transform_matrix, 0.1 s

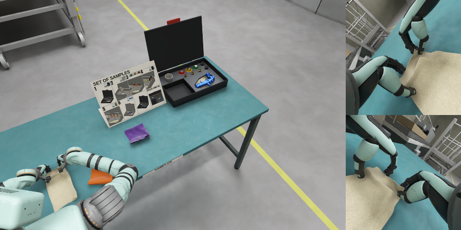R 534 -92 13, -1 29 -96, 95 29 8, 0, tips 14 38 102, 19 46 105, 3 44 103. L 519 -12 13, -1 -5 -100, -96 27 -1, 51, tips 12 -8 104, 18 -71 105, 4 -71 105. Base. Camera -341 -273 1180, 57 -34 -75, -51 -86 0
right matrix: -0.298 0.955 -0.010 0.534 0.913 0.288 0.288 -0.092 0.278 0.077 -0.958 0.013; gripper: 0.000; thumb: 0.014 0.038 0.102; index: 0.019 0.046 0.105; middle: 0.003 0.044 0.103
left matrix: -0.273 -0.962 -0.008 0.519 -0.960 0.273 -0.055 -0.012 0.055 -0.007 -0.998 0.013; gripper: 0.051; thumb: 0.012 -0.008 0.104; index: 0.018 -0.071 0.105; middle: 0.004 -0.071 0.105
base: 0.000 0.000 0.000

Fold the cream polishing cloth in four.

right matrix: -0.297 0.955 -0.012 0.534 0.914 0.287 0.287 -0.093 0.278 0.075 -0.958 0.010; thumb: 0.015 0.049 0.097; index: 0.017 0.036 0.100; middle: 0.003 0.042 0.102
left matrix: -0.273 -0.962 -0.008 0.519 -0.960 0.273 -0.055 -0.012 0.055 -0.007 -0.998 0.010; thumb: 0.012 -0.007 0.104; middle: 0.004 -0.072 0.105
